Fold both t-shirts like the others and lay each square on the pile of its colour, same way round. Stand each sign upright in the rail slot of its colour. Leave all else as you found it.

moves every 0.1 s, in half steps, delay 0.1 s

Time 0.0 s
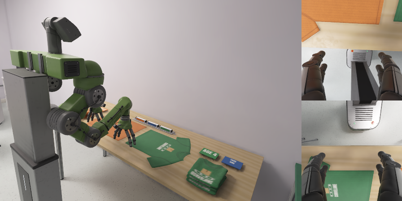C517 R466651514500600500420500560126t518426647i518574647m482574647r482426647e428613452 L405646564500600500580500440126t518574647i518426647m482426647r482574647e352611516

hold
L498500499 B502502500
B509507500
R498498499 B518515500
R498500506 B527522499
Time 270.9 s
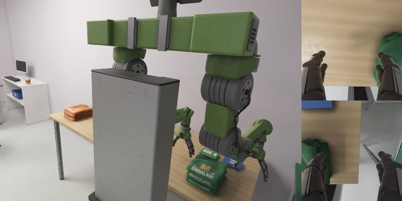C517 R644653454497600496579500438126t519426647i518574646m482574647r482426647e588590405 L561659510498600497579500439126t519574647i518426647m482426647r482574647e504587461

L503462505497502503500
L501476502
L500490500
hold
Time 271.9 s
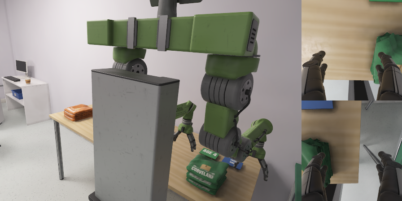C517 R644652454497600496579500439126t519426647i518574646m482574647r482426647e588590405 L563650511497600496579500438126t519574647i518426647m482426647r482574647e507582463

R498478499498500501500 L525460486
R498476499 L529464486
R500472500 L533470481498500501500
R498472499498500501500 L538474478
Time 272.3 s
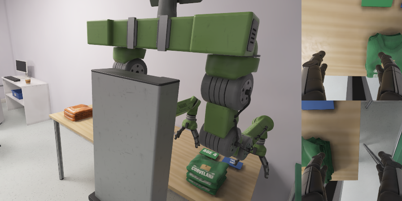C517 R644647454496600494579500438126t519426647i518574646m482574647r482426647e589588406 L568642508496600495579500438126t519574647i518426647m482426647r482574647e510578463

R498474499 L541480475498498501500
R498474499 L546484472
R498474499499500502500 L548484471498500501500
R498476499498500501500 L549486469
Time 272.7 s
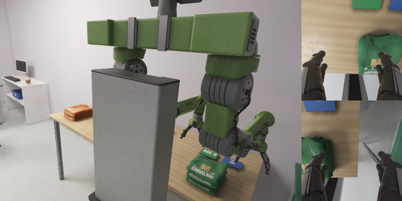C517 R644642454495600493579500438126t519426647i518574646m482574647r482426647e589585407 L578638503495600494579500439126t519574647i518426647m482426647r482574647e517575464

R498476499498500501500 L549488469
R498478501 L546492470498500499500
R498480499499500502500 L540494472
R498484499 L532496476
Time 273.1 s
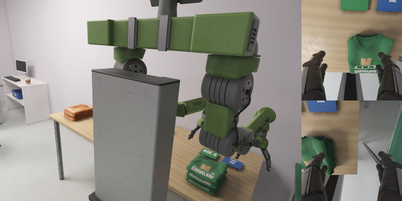C517 R644637454494600492579500439126t519426647i518574646m482574647r482426647e590583408 L589636497493599492579501439126t519574647i518426647m482426647r482574647e525572464

R498490499 L519498487500498500500
R496494499498500499500
hold
R496498501
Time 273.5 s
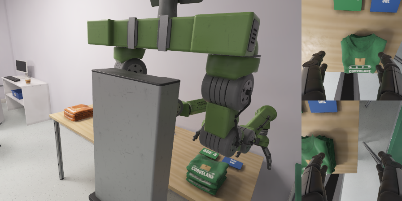C517 R644636454494599492579500438126t519426647i518574646m482574647r482426647e590582408 L594636494493599492579501439126t519574647i518426647m482426647r482574647e529571464

hold
hold
hold
hold
hold
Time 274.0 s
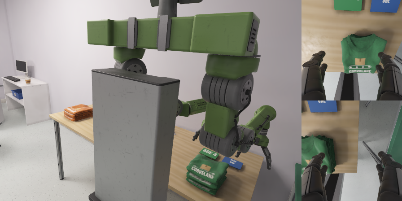C517 R644636454494599491579500438126t519426647i518574646m482574647r482426647e591582408 L593636494493599492579501439126t519574647i518426647m482426647r482574647e529571464

B502500500
B508501500
B517502500
B527503500
B535503500
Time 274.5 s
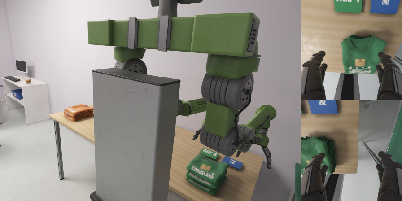C517 R645635456494599492579500438126t519426647i518574646m482574647r482426647e592581411 L595635496493599492579501439126t519574647i518426647m482426647r482574647e530571467

B541504500
B545505500
B549505499
B550505499
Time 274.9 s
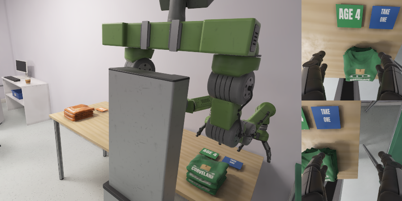C517 R655636472494599491579500438126t519426647i518574646m482574647r482426647e601581426 L604636511493599492579501439126t519574647i518426647m482426647r482574647e539571481

B549505500
L494498498 B546505500
L494498498 B541504500
B535503500
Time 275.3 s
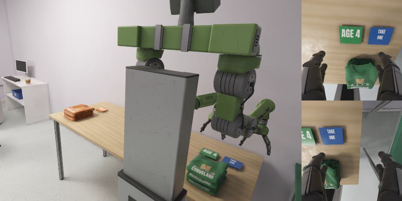C517 R666636489494599491579500438126t519426647i518574646m482574647r482426647e612582443 L615636528493599492579500439126t519574647i518426647m482426647r482574647e550571498

B528503500
B519502500
B510501500
hold
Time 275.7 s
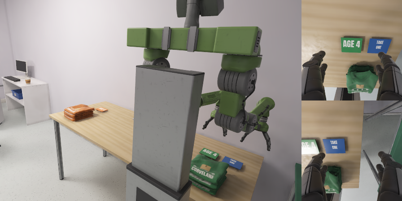C517 R673636500494599491579500438126t519426647i518574646m482574647r482426647e618582453 L622636539493599491579500439126t519574647i518426647m482426647r482574647e556571509

hold
hold
hold
hold
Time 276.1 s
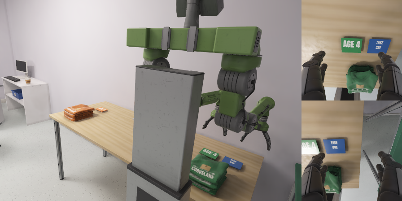C517 R673635499494599492579500438126t519426647i518574646m482574647r482426647e619582454 L622635539493599492579501439126t519574647i518426647m482426647r482574647e557571509

hold
hold
hold
hold
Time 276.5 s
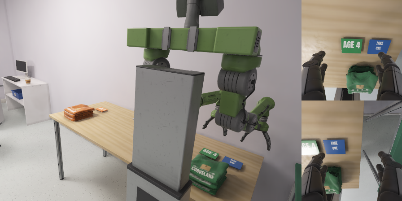C517 R673636500494599491579500438126t519426647i518574646m482574647r482426647e619581454 L622636540493599492579500439126t519574647i518426647m482426647r482574647e557571510

R497498497
R498506499e503508503 L496508499e503508503
R498522501e503522503 L498522501e503522503
R498536501e501536502 L498538501e503536503
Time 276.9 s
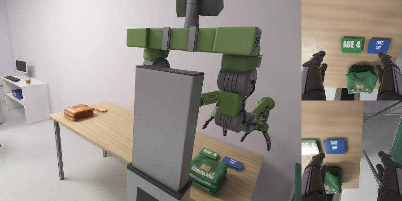C517 R673636500494599492579500438126t519426647i518574646m482574647r482426647e619582454 L622636539493599492579500439126t519574647i518426647m482426647r482574647e557572509

R498548501e501544502 L499548502e503544503
R498552499e501550502 L498554499e503548503
R497550497e501550502 L496548499e501548502
R497544497e501546502 L497544497e502546501
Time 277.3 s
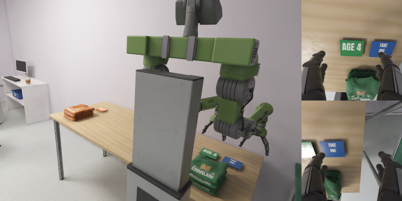C517 R673646500494599491579500438126t519426647i518574646m482574647r482426647e619591454 L622646540493599492579501439126t519574647i518426647m482426647r482574647e557581510

R496544499e501544502 L496542499e501544502
R498542499e503544503 L496542499e503544503
R498542499e503544503 L498542499e503544503
R498542499e501544502 L498544499e503544503
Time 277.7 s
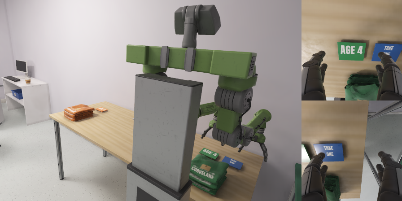C517 R673656500494599491579500438126t519426647i518574646m482574647r482426647e619601454 L622656539493599492579501439126t519574647i518426647m482426647r482574647e557590510

R496538499e501542502 L498538499e501542502
R496524499e503534503 L496526499e501534502
hold
hold
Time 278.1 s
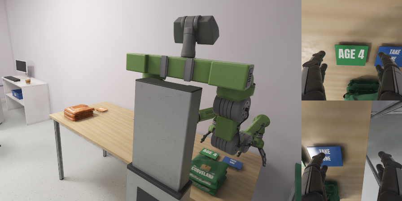C517 R673664500494599491579500438126t519426647i518574646m482574647r482426647e619610454 L622664539493599492579500439126t519574647i518426647m482426647r482574647e557599510

hold
hold
R498500499
hold
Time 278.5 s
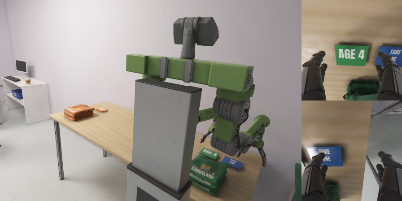C517 R673664500494599491579500438126t519426647i518574646m482574647r482426647e619610454 L622664539493599492579500439126t519574647i518426647m482426647r482574647e557599509

L496506499
L496514499
L495518496
L495520496
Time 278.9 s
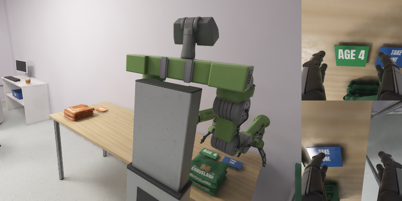C517 R673664500494599491579500438126t519426647i518574646m482574647r482426647e619610454 L622666539493599492579501439126t519574647i518426647m482426647r482574647e557600509

L495524496
L495524496501502498500
L495524496
L497524497
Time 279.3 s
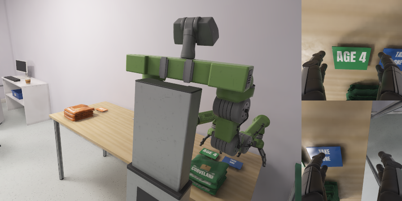C517 R673664500494599491579500438126t519426647i518574646m482574647r482426647e619610454 L622671539493599492579500439126t519574647i518426647m482426647r482574647e557603509

L496522499
L496522499
L496520499
L498518499
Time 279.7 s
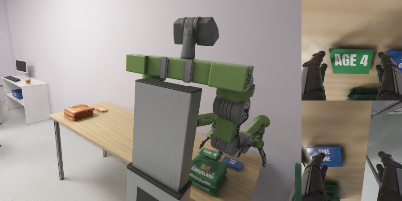C517 R673664500494599491579500438126t519426647i518574646m482574647r482426647e619610454 L621676538493599492579500438126t519574647i518426647m482426647r482574647e556605509

L498514499
L496510499
L496504499
hold
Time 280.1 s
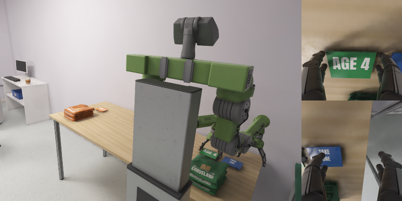C517 R673664500494599491579500438126t519426647i518574646m482574647r482426647e619610454 L621679538493599492579500438126t519574647i518426647m482426647r482574647e557606509

hold
Lt500497500i500503500m500503500r500497500
Lt500492500i500508500m500508500r500492500
Lt500491501i500507501m500507501r500493501
Lt500493502i500511503m500511503r500489503
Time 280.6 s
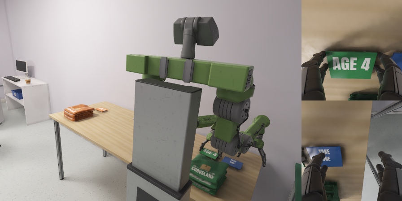C517 R673664500494599491579500438126t519426647i518574646m482574647r482426647e619610454 L621680538494599492579500438120t519568647i518432647m482432647r482568647e557606509

Lt500484503i500526504m500526504r500474504
Lt500472503i500543502m500543502r500458502
L498500499t500471502i500544501m500544501r500456501
hold
Lm500544501
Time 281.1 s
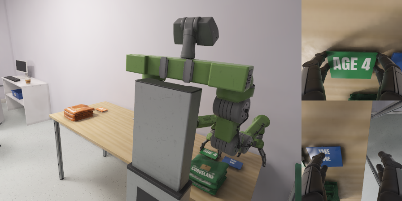C517 R673664500494599491579500438126t519426647i518574646m482574647r482426647e619610454 L621680538494599492579500438113t519565648i518435648m482435648r482564648e557606509

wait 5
L496494499
L496488499
L498480499
L498478499
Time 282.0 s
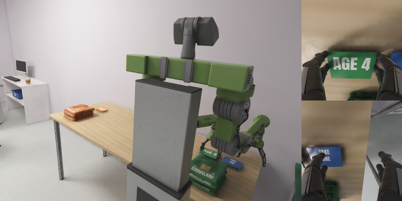C517 R673664500494599491579500438126t519426647i518574646m482574647r482426647e619610454 L621678538494599492579500438113t519565648i518435648m482435648r482564648e556606509

L498478499
L498478499
L498480499
L496484499
